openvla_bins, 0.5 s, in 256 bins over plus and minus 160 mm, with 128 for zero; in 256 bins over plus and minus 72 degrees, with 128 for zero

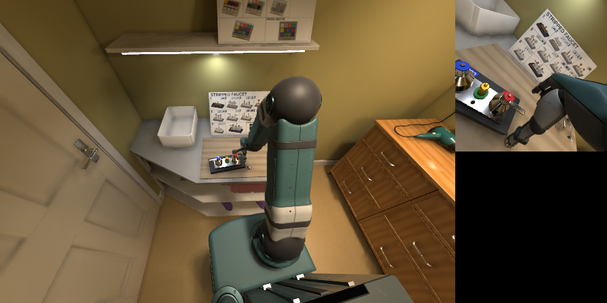R 91 3 886, 0 62 79, -8 -78 62, 69, tips 16 -12 123, 15 101 125, 6 43 74. Base. Head -12 52. Camera 821, 0 -62 -78

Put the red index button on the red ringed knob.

204 132 139 128 140 144 83 128 148 114 128 112 117 128 128 128 128 128 128 128 128
